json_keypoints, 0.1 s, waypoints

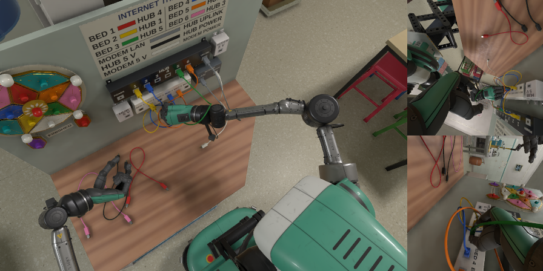R 670 46 224, 87 0 -50, 3 100 6, 2, tips 14 35 124, 17 59 125, 7 45 63, -10 43 56, -22 42 51. L 516 280 337, 60 -80 -1, 56 40 72, 18, tips 14 -24 125, 15 -69 125, 6 -44 74, -10 -40 66, -22 -39 60. Base. Camera 237 261 1099, 28 -29 -92, -55 -83 9
{"right": {"points": [566.2, 45.7, 284.1, 670.0, 35.1, 223.8, 670.6, 57.2, 225.1], "thumb": [14.3, 34.8, 124.0], "index": [16.7, 59.1, 125.2], "middle": [6.7, 44.7, 62.9], "ring": [-9.8, 43.4, 55.7], "little": [-22.1, 41.8, 50.8]}, "left": {"points": [444.5, 376.3, 338.9, 526.6, 287.6, 350.7, 505.6, 272.4, 323.6], "thumb": [14.4, -23.9, 124.5], "index": [15.1, -69.1, 125.4], "middle": [6.3, -43.9, 74.0], "ring": [-9.7, -40.1, 65.9], "little": [-21.5, -39.4, 59.6]}, "base": [0.0, 0.0, 0.000]}

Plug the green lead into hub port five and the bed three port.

{"right": {"points": [573.5, 41.3, 282.5, 678.2, 37.7, 223.2, 678.2, 57.6, 225.3], "thumb": [19.0, 63.4, 111.6], "index": [21.0, 31.1, 111.2], "middle": [6.7, 44.8, 62.9], "ring": [-9.9, 43.6, 55.6], "little": [-21.5, 40.9, 51.4]}, "left": {"points": [444.8, 375.9, 337.4, 526.9, 287.2, 350.1, 506.0, 271.9, 322.8], "thumb": [14.6, -23.9, 124.5], "index": [15.0, -69.3, 125.4], "middle": [6.7, -43.7, 73.7], "ring": [-9.8, -40.2, 65.3], "little": [-21.4, -38.9, 59.7]}, "base": [0.2, 0.0, 0.000]}
